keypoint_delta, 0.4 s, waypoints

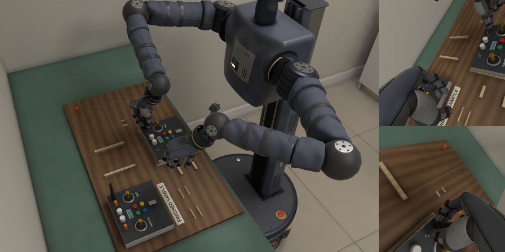R -156 950 996, 11 99 -11, -73 16 67, 16, tips 15 31 124, 24 63 125, 6 62 125, -10 40 62, -21 38 56. L -21 880 746, 0 100 0, 98 0 -18, 23, tips 15 -28 125, 23 -66 126, 7 -66 125, -10 -40 66, -22 -39 60. Base. Camera 1018, 1 69 72, 100 -1 0

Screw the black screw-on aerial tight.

R495497485524499562497501502t500500500i500499500m501501500r500500503l500501503 L499499500506501501497501502t500500500i500499500m500499500r500499500l500500500 B500500500
